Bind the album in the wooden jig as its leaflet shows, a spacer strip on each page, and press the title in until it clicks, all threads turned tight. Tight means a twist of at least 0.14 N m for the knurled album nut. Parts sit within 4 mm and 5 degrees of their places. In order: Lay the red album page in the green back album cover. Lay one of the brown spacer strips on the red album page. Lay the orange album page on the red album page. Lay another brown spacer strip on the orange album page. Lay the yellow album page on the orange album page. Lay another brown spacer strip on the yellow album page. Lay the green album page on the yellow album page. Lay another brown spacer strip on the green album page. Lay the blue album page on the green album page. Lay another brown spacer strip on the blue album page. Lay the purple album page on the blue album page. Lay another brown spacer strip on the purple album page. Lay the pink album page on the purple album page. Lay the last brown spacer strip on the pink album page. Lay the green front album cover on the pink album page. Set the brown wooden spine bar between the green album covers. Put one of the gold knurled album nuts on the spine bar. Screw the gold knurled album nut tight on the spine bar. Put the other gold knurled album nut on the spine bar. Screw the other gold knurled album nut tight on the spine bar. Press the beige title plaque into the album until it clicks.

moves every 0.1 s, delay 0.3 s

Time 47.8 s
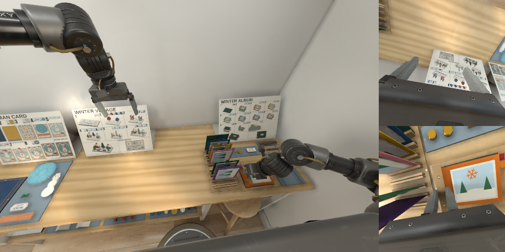C546 R576666325485594529599512512019e643589282 L429587351500600500401500487110e396506300

hold
R500500500
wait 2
R500507500
R500514500
R500518499
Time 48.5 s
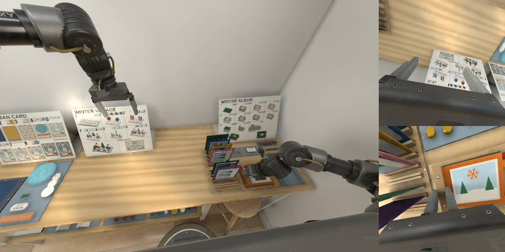C546 R576668325485594529599512512019e643590281 L429587351500600500401500487110e396506300

R500517500500501500510
R500511500500501500507
R500504500500500500500
hold
R501498500500499500494
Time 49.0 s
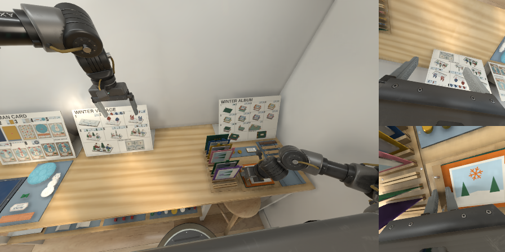C546 R576675325485594529599512511019e642593279 L429587351500600500401500487110e396506300

R505488501502497502500
R509477503504493505500
R509470507508487509500
R506469513511481512500
R502473519514478514500
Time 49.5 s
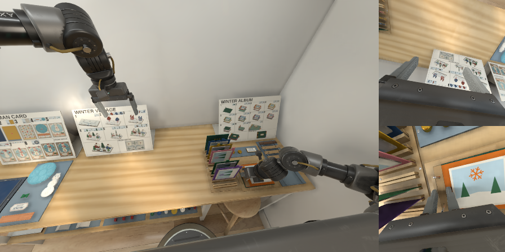C546 R577672325483594530598513515022e646589276 L430587351500600500401500487110e396506300

R499478521515477515500
R496482521515477516500
R495484521515477516500
R496484521515477515500
R495484520514477515500
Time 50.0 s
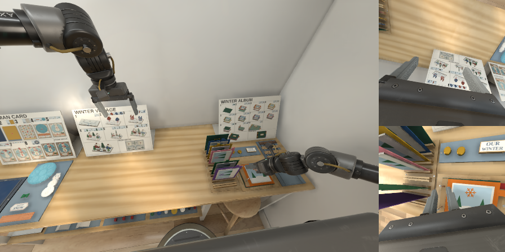C546 R579659333453580537583526550022e653576268 L429587351500600500401500487110e396506300

R495485519514477515500
R493486518514477515500
R492487517514478515500
R490488516514478515500
R487490514514477515500
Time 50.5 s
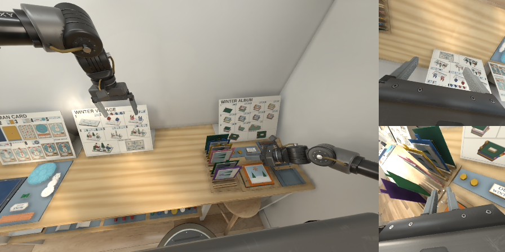C546 R577652342421555528549527583022e650581272 L429587351500600500401500487110e396506300

R483492513513477514500
R479494512513479513500
R477496510512481512500
R483498507509486509500e473497539
R490498504505491506500e483495525
